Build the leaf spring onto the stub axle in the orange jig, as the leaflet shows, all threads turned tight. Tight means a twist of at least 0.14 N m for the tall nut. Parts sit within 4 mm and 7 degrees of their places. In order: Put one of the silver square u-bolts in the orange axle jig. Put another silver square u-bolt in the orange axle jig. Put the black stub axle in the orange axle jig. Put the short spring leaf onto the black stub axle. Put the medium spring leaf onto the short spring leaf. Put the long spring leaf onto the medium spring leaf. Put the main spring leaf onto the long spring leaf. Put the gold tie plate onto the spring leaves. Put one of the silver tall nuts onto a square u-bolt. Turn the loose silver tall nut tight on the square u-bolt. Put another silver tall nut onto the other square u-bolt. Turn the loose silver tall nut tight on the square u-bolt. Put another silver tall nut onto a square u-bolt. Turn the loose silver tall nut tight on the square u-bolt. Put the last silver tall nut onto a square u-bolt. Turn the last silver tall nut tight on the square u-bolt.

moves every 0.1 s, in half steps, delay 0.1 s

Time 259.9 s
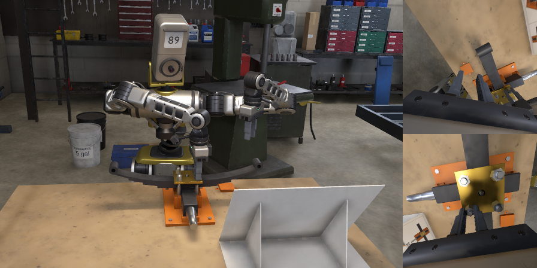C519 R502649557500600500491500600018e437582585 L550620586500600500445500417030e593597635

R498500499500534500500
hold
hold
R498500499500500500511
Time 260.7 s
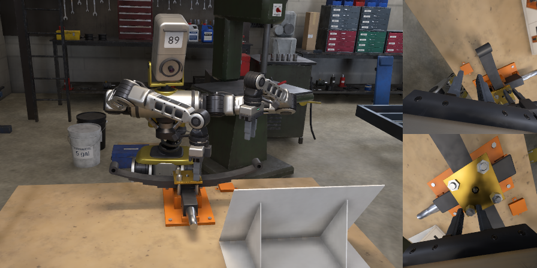C519 R502649557500600500513500599029e437580586 L550620586500600500445500417030e593597635

R500500500499388502500
R500500500500382500500
R500502500502380501500
R500500500500380500500
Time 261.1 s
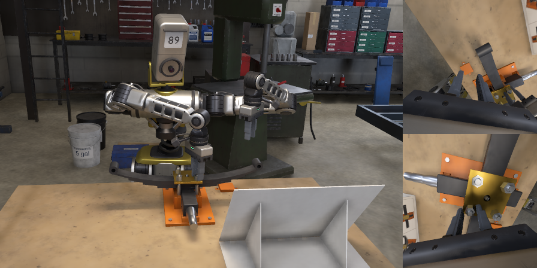C519 R502649557500600500437500578029e436583584 L550620586500600500445500417030e593597635

R500500500500380500500
R500500500500382500500
R500500500500382500500
R500500500500380500500
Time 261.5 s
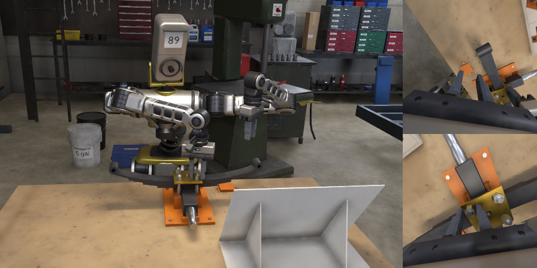C519 R502649557500600500400500502029e435587583 L550620586500600500445500417030e593597635

R500500500500380500500
R500500500500382500500
R500500500500382500500
R500502500500380500500
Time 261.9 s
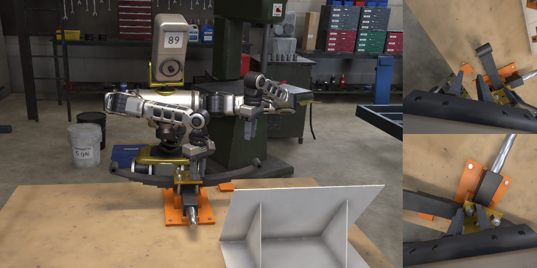C519 R502649557500600500434500425029e434589582 L550620586500600500445500417030e593597635

R500500500500380500500
R500500500500382500500
R500500500500382500500
R500500500500380500500
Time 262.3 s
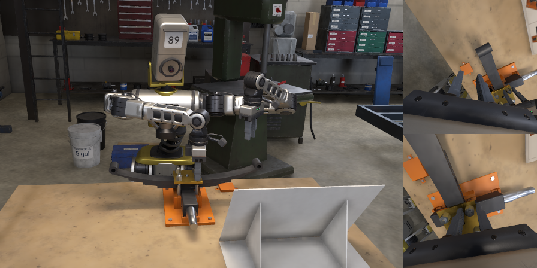C519 R502649557500600500515500401029e434592581 L550620586500600500445500417030e593597635

R500500500500380500500
R500500500500382500500
R500500500500382500500
R500500500499380502500
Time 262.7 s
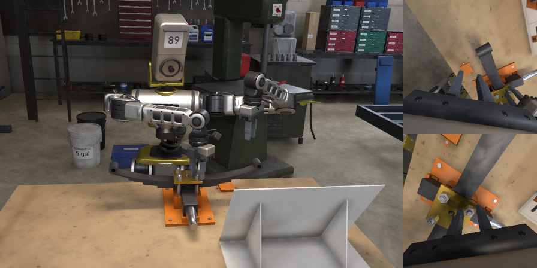C519 R502649557500600500585500448029e434594580 L550620586500600500445500417030e593597635

R500500500499380502500
R502500501502384501471
R500500500502420501500
R500500500500466500500
